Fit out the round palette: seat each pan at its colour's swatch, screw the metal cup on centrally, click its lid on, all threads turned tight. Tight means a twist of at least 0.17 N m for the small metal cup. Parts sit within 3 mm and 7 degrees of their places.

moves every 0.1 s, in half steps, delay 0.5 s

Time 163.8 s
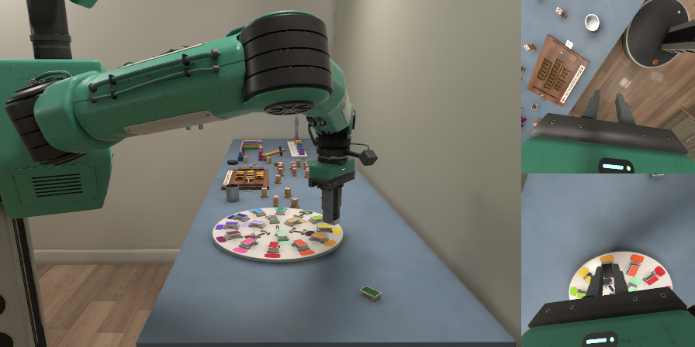C515 R536580449501600500437500423019e507499363 L447545559500600500409500458029e378507619

R496524502
R498518499500498500500
R498510499
R498506499
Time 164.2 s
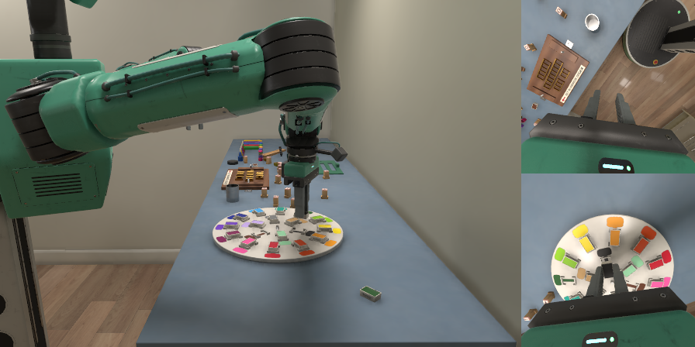C515 R523584463501600500461500408019e511499375 L447545559500600500409500458029e378507619

hold
hold
hold
R500504497
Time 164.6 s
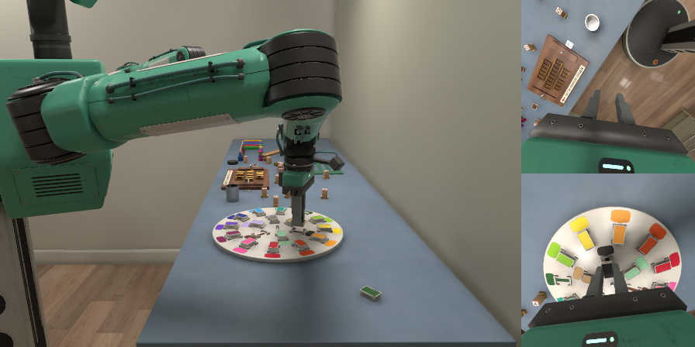C515 R522589464500600500464500407019e512502377 L447545559500600500409500458029e378507619

R500510497501502498500
R500512497e502504504
R500510497e502500507
R498508499
R498506499500500500511
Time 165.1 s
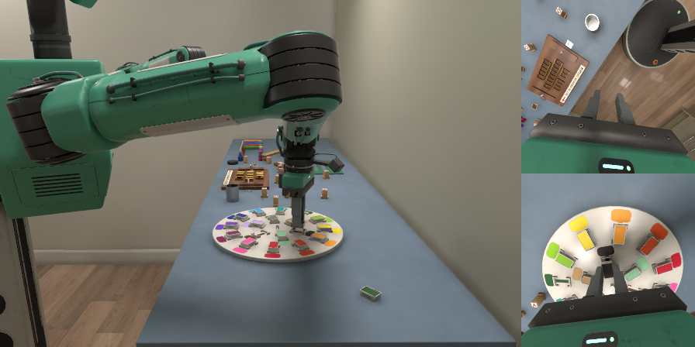C515 R522589464500600500464500407019e513503377 L447545559500600500409500458029e378507619

hold
R498500499
hold
hold
